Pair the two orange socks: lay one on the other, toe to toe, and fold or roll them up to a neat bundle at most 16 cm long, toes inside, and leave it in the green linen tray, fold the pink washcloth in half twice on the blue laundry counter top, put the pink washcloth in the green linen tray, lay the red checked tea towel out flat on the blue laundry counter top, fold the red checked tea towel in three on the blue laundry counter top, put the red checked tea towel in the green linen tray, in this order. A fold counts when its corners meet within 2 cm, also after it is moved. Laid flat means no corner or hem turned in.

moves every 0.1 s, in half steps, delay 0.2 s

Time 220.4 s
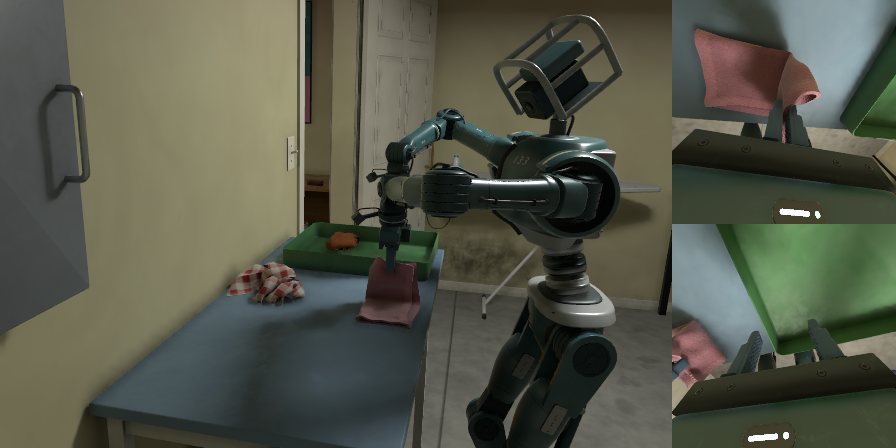C514 R549603653499600495534505594065e596531715 L541613591505598521523479595006e554547510

R493512409494494501500e443496446 L491522462520500494500
R493510413495494503500e448498444 L492528463518500495500
R494510420495494503500e454502447 L490532464518500495500
R494510429495494503500e462502452 L491534466516500496500
R494508436e467500454 L493536470512500498500
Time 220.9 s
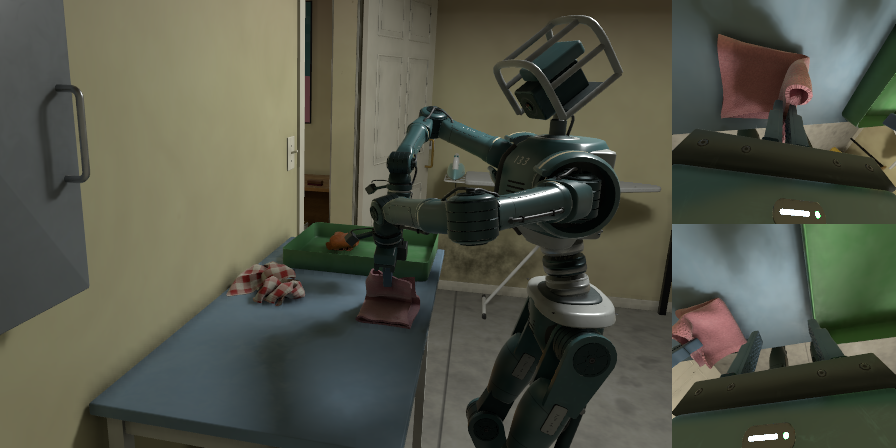C514 R547607628498599490527510596065e579529700 L538619580510592538521460589006e563555493

R496506445496496502500e474502459 L495536473510500497500
R497506456e481500467 L494532476510500497500
R499504476498498501500e489502483 L497518486
hold
hold
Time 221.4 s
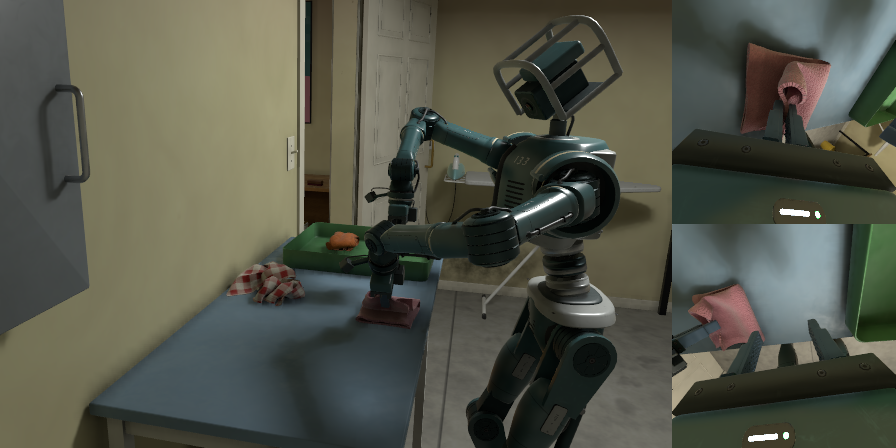C514 R546609613497599487524513596065e570529688 L536628572512587548520450584006e570562485

hold
hold
hold
L501504493
L501508484502502499500
L500514487
